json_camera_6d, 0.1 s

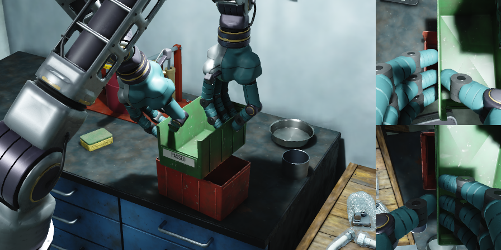R 123 -13 1726, 2 86 51, -80 -29 52, 0, tips 0 -15 231, 37 11 234, 0 11 234, -37 12 234. L -54 -6 1736, 32 54 78, 80 29 -53, 0, tips 0 16 231, 37 -11 234, 0 -10 234, -37 -9 234. Camera 1985, -1 -86 -50
{"right": {"position": [0.123, -0.013, 1.726], "rotation": [-0.594, 0.420, -0.686, -0.804, -0.288, 0.520], "gripper": 0.000, "thumb": [0.000, -0.015, 0.231], "index": [0.037, 0.011, 0.234], "middle": [0.000, 0.011, 0.234], "ring": [-0.037, 0.012, 0.234]}, "left": {"position": [-0.054, -0.006, 1.736], "rotation": [0.509, -0.791, 0.339, 0.798, 0.287, -0.529], "gripper": 0.000, "thumb": [0.000, 0.016, 0.231], "index": [0.037, -0.011, 0.234], "middle": [0.000, -0.010, 0.234], "ring": [-0.037, -0.009, 0.234]}}

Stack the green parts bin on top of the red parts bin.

{"right": {"position": [0.123, -0.007, 1.731], "rotation": [-0.594, 0.425, -0.683, -0.804, -0.297, 0.515], "gripper": 0.000, "thumb": [0.000, -0.003, 0.226], "index": [0.037, 0.006, 0.232], "middle": [0.000, 0.006, 0.232], "ring": [-0.037, 0.005, 0.231]}, "left": {"position": [-0.054, -0.002, 1.739], "rotation": [0.509, -0.795, 0.331, 0.799, 0.293, -0.526], "gripper": 0.000, "thumb": [0.000, 0.005, 0.226], "index": [0.037, -0.005, 0.232], "middle": [0.000, -0.005, 0.232], "ring": [-0.037, -0.006, 0.232]}}
